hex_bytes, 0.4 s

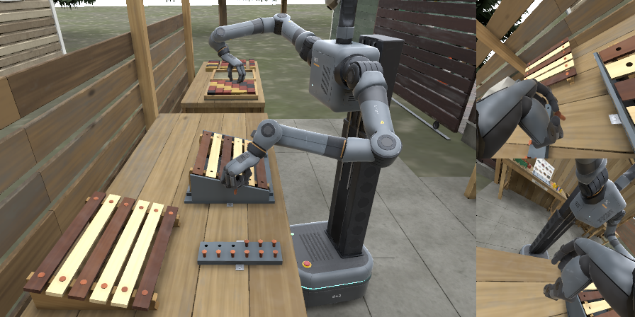R -15 411 1681, 0 100 -1, 87 -1 -49, 43, tips 17 17 124, 26 77 125, 6 76 125, -15 77 121. L -15 575 876, -4 100 -2, 91 5 42, 1, tips 17 -32 107, 25 -56 109, 6 -44 69, -13 -41 60. Base. Camera 702, 0 47 88, 100 1 0

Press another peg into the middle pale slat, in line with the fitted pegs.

8008008008008008008E1800800800800800800800800800800800800C58A217D58887FDADEFFF800800800800800800800800800800800800800800800
